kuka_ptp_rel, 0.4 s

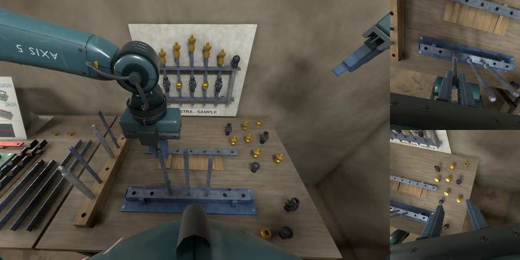R joints 130 68 -104 92 -74 88 0, 491 -377 419, 38 18 -91, 42 -91 0, 44. L joints 125 30 -113 121 -66 72 80, 346 85 267, 0 0 -100, -3 -100 0, 11. Torso joints 431. Base. Head 0 43. Camera 112 0 564, 73 0 -69, 0 -100 0

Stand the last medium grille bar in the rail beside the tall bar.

L: PTP_REL {A1 -0.36, A2 -0.47, A3 -1.36, A4 0.35, A5 -0.98, A6 -1.52, A7 0.33}
L: GRIP(0.4)
